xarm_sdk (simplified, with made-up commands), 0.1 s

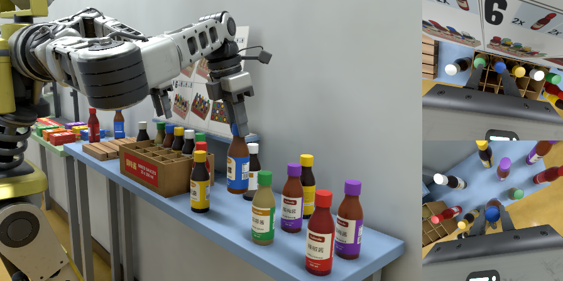R 338 -436 226, 25 -6 -97, -26 -96 0, 29. L 436 23 191, 26 0 -96, -1 -100 0, 42. Base. Camera -213 -1031 390, 61 76 -23, 78 -62 0
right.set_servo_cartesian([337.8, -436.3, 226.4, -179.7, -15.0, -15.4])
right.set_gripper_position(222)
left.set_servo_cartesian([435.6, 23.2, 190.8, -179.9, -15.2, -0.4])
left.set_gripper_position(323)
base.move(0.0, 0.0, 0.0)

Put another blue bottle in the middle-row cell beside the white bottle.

right.set_servo_cartesian([341.4, -412.3, 274.4, -179.9, -15.2, -15.4])
right.set_gripper_position(0)
left.set_servo_cartesian([420.9, 64.2, 200.8, -179.9, -15.2, -0.4])
left.set_gripper_position(385)
base.move(-0.1, 0.1, 0.0)
